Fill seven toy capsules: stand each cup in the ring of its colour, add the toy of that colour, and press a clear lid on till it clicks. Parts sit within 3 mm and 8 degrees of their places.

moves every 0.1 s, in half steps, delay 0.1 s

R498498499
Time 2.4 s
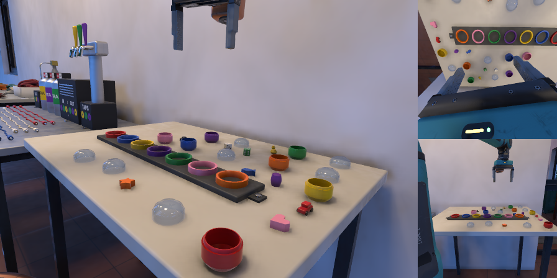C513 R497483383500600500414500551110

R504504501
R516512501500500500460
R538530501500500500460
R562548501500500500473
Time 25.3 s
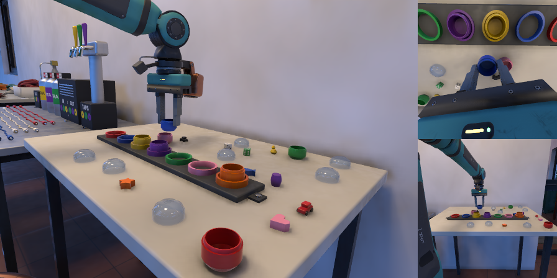C513 R469528420500600500414501551042

R363508514
R379520513
R414538510
R449550504
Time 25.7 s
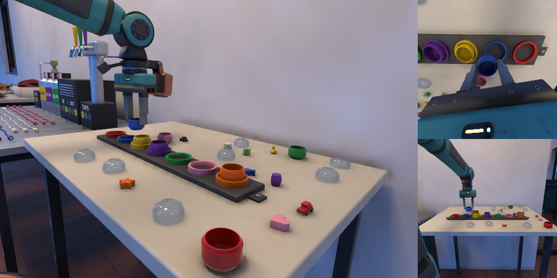C513 R450530422501600500414501551042

R479548503
R491536499
R497518498
R498508499
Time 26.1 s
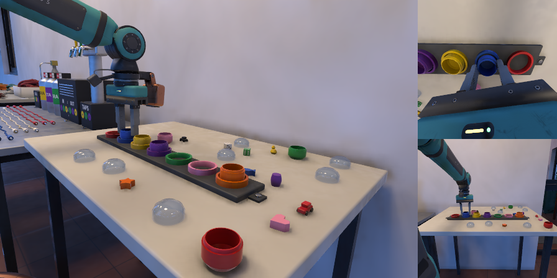C513 R446537423500600500414500551042

hold
hold
hold
R498498499500500500520
hold
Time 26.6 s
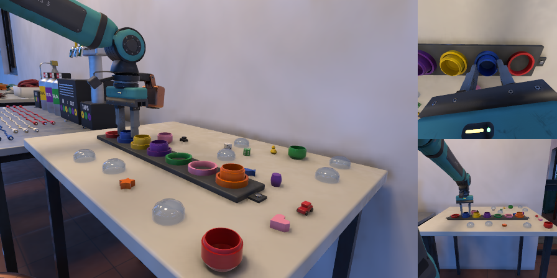C513 R446538423500600500414500551050

hold
hold
R498490499
R498478499
R514464504
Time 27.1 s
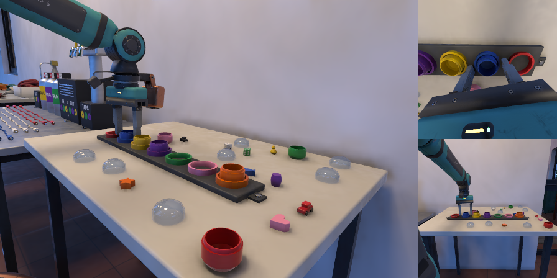C513 R446537423500600500414500551062

R542456516
R574462530
R598476541
R603492544
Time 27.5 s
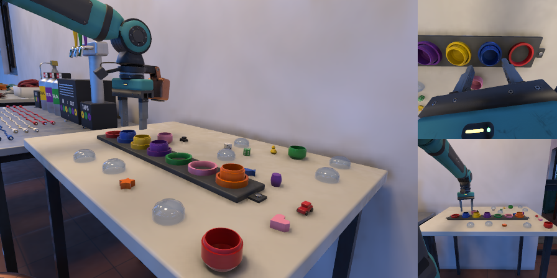C513 R451532425500600500414500551062

R594506539
R569514529501500498500
R540520515
R517518507
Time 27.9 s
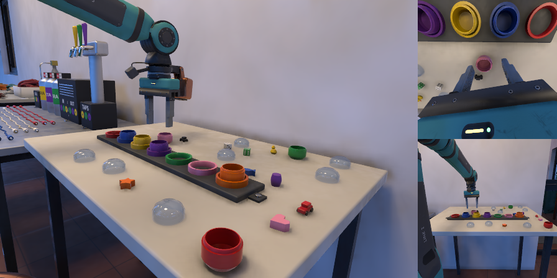C513 R468532432500600500414500551062

hold
hold
hold
hold
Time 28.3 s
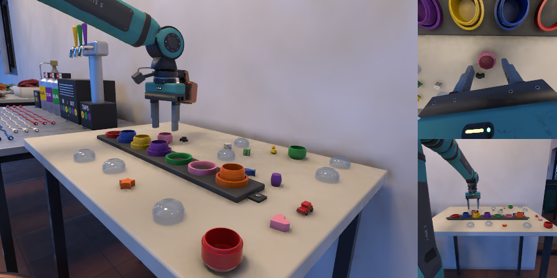C513 R470535433500600500414500551062

hold
R497512498
R498526496
R498536496
R499532497
R499520497
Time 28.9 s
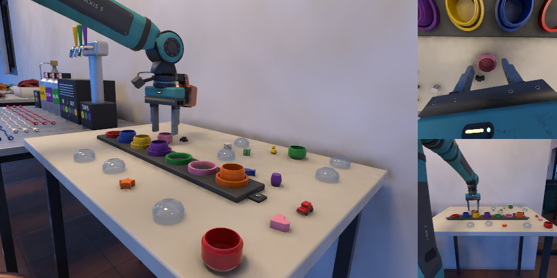C513 R470538433500600500414500551062

R498508499500500500478
R498502499
R498500499
R498500499
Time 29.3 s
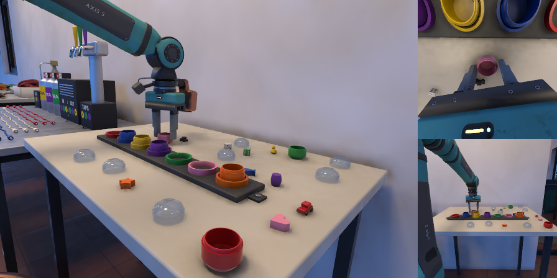C513 R470541433500600500414500551043

R498498499
R498486499500498500500
R501468496500494500500
R507442478500486500500
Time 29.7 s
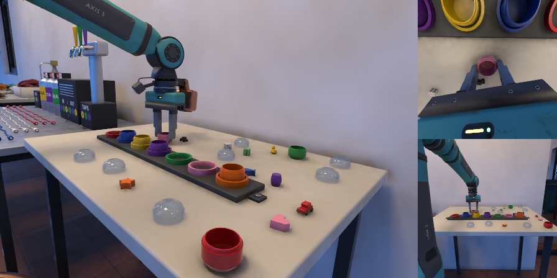C513 R470539432500600500413500550042

R517424456500480500500
R533432426500474500500
R544452402500470500500
R552476386500468500500
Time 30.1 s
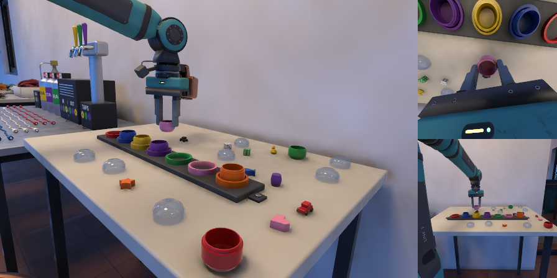C513 R474530425500600500408500540042

R554488380500468500500
R555496378498468499500
R555498378498468499500
R556500376498468499500
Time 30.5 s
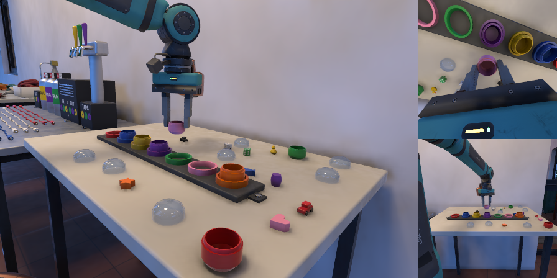C513 R484528403500600501402500520042

R556500376498468499500
R555500378498468499500
R553502381498468499500
R548512392498470499500
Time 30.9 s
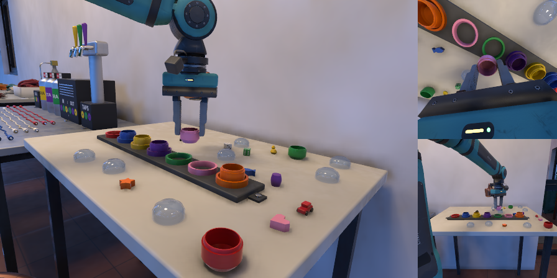C513 R493528385500600501400500504042

R539526408498474499500
R527540438498482499500
R513548466498488499500
R503542488
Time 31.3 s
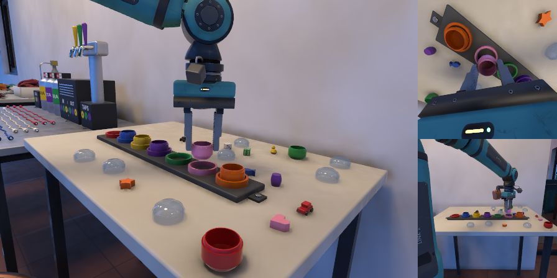C513 R499533371500600501401500490042

R499532497
R498516499500500500500
hold
hold
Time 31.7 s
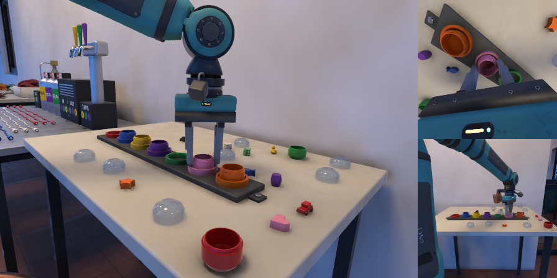C513 R499538370500600500401500488042

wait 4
R498500499
hold
hold
R498500499500500500520
hold
hold
hold
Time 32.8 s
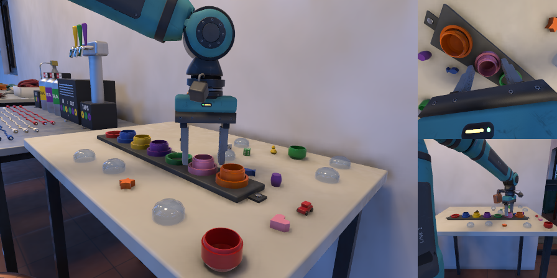C513 R500538370500600500401500488062

R497488501
R497472501500498500500
R517458511500492500500
R549454531500484500500
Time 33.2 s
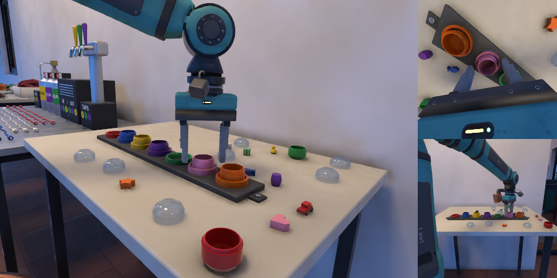C513 R500536370500600500401500487062

R585464552500476500500
R609480568500472500500
R617490573500470500500
R620496576501470498500
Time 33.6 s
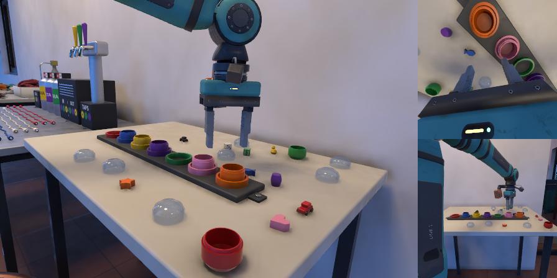C513 R516531380500600500404500472062

R620496576501470498500
R621498574501470498500
R622498577500468500500
R623498575500468500500
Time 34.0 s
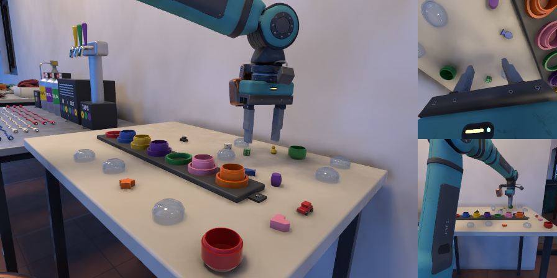C513 R534531391500600500409500458062

R615500572501470498500
R605506566501474498500
R579512551501480498500
R549520531
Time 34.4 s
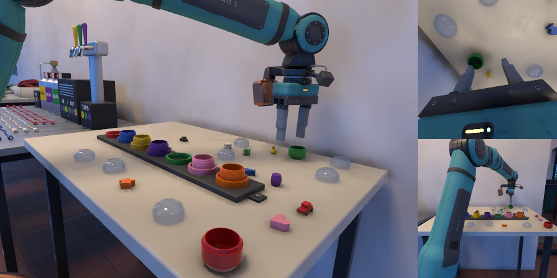C513 R554531403500600500418500443062

R522518514
R505512503
hold
hold
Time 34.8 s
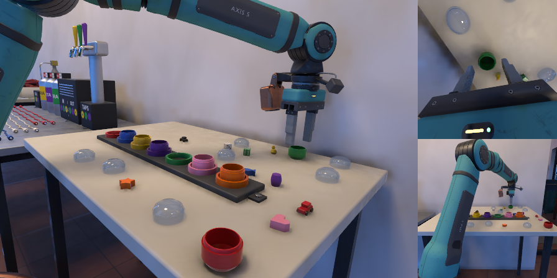C513 R558535406500600500420500440062

hold
hold
R497510501
R499524502
R499532502
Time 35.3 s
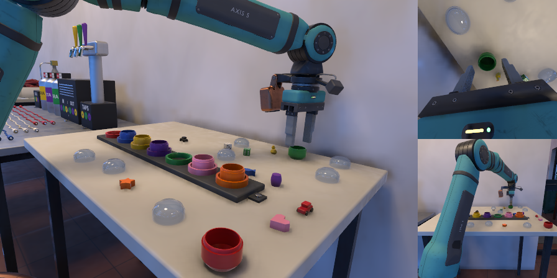C513 R558536406500600500420500440062

R497530501
R498518499
R498508499500498500478
R498502499
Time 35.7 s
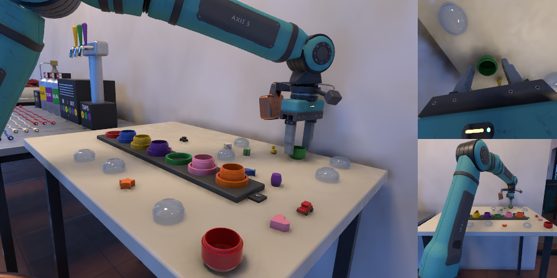C513 R559541406500600500420500440047

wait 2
R497498501
R496484499500500500497
R491468499
R468446491
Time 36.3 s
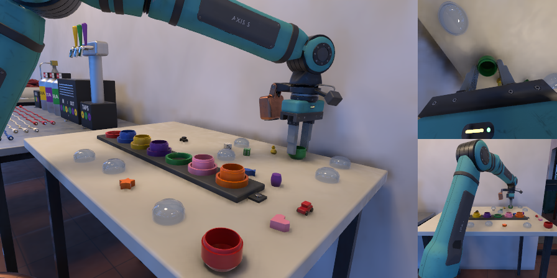C513 R559541406500600500420500440042

R438434481
R406444468
R383466463
R371486459
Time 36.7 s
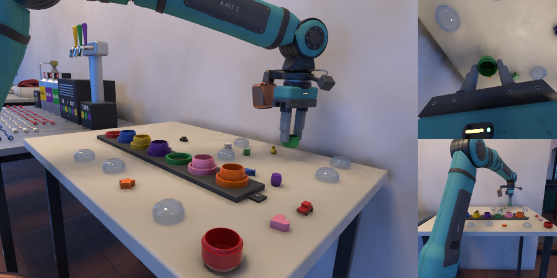C513 R548531403500600500420500440042

R366496459
R367498457
R367498457
R367496457
